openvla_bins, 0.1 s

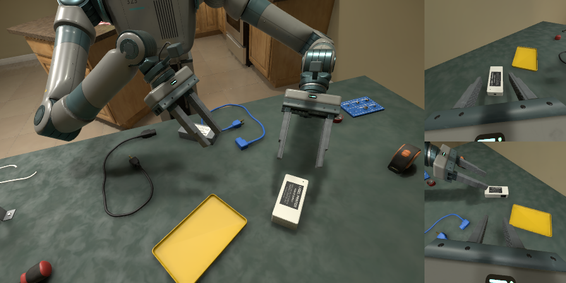R -5 -15 560, 62 74 24, -56 64 -53, 42. L 208 41 536, -26 95 -19, -94 -21 26, 78. Camera 516, -9 -73 -68

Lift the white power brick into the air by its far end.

133 128 132 128 129 131 84 129 134 132 128 134 131 155
